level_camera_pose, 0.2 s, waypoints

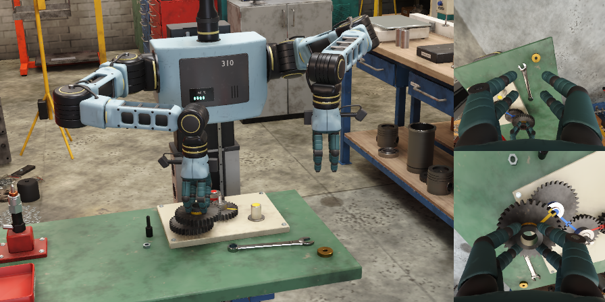R -97 692 1532, 0 100 0, 16 0 99, 21, tips 19 -19 130, 19 19 130, -19 17 130, -19 -18 130. L 207 569 1483, 0 100 0, -7 0 -100, 37, tips 19 27 131, 19 -27 131, -19 -26 131, -19 27 131. Base. Camera 796, -1 34 94, 100 4 0
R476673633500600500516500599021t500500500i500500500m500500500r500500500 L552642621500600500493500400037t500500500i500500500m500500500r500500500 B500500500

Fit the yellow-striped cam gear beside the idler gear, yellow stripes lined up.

R492671644500600500483500599006t499517493i500473487m500475488r500526488 Lt500501499i500499499
